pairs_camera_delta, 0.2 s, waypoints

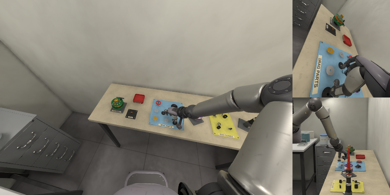R 156 134 645, 0 66 75, -62 -59 52, 23, tips 13 15 90, 13 64 91, 5 37 62, -9 34 55. Base. Camera 619, 0 -66 -75

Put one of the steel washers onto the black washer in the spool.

position x=-17 y=+11 z=+10 rotation rx=+0.5 ry=+0.4 rz=+0.6 grip=+1 thumb thumb_x=+0 thumb_y=+0 thumb_z=+0 index index_x=+0 index_y=+0 index_z=+0 middle middle_x=+0 middle_y=+0 middle_z=+0 ring ring_x=+0 ring_y=+0 ring_z=+0 | base forward=+0 left=+0 turn_left=+0.0
